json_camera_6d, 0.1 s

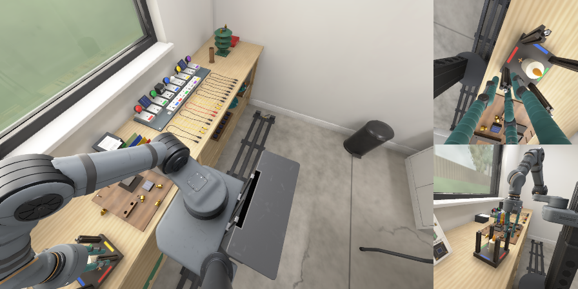R -425 421 575, 0 53 85, -76 55 -34, 34. Base. Camera 840, 0 -53 -85
{"arm": {"position": [-0.425, 0.421, 0.575], "rotation": [0.648, 0.644, -0.407, -0.762, 0.549, -0.343], "gripper": 0.034}, "base": [0.000, 0.000, 0.000]}

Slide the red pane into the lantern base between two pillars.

{"arm": {"position": [-0.425, 0.417, 0.569], "rotation": [0.647, 0.644, -0.407, -0.762, 0.550, -0.342], "gripper": 0.034}, "base": [0.000, 0.000, 0.000]}
